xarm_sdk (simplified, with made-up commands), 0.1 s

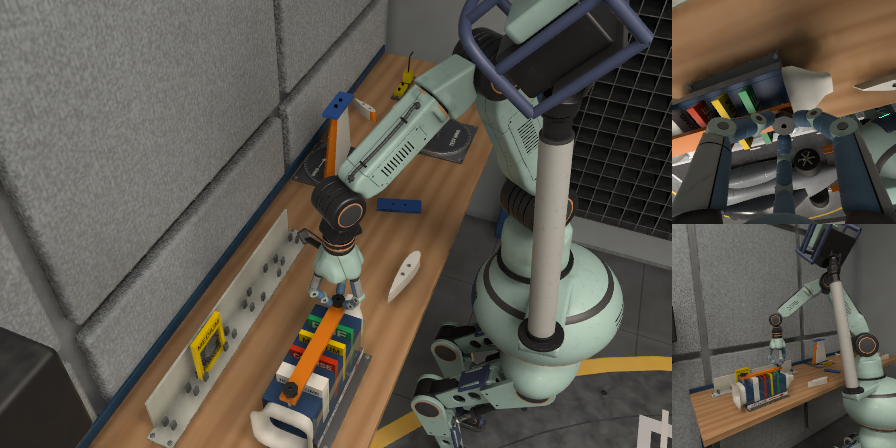R 276 336 176, -1 0 -100, -74 -67 0, 25, tips 0 -20 146, 18 10 145, -17 10 146. Base. Camera -34 1083 1148, 28 -67 -69, -92 -39 0
arm.set_servo_cartesian([276.3, 336.4, 175.8, 179.8, 0.2, -47.7])
arm.set_gripper_position(147)
arm.move_thumb(0.0, -20.2, 145.8)
arm.move_index(17.6, 10.1, 145.4)
arm.move_middle(-17.4, 10.5, 145.7)
base.move(0.0, 0.0, 0.0)

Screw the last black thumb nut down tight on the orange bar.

arm.set_servo_cartesian([276.3, 336.3, 175.3, 179.8, 0.2, -60.5])
arm.set_gripper_position(0)
arm.move_thumb(0.0, -4.8, 137.2)
arm.move_index(-2.4, -1.4, 132.3)
arm.move_middle(3.1, -2.1, 131.5)
base.move(0.0, 0.1, 0.0)
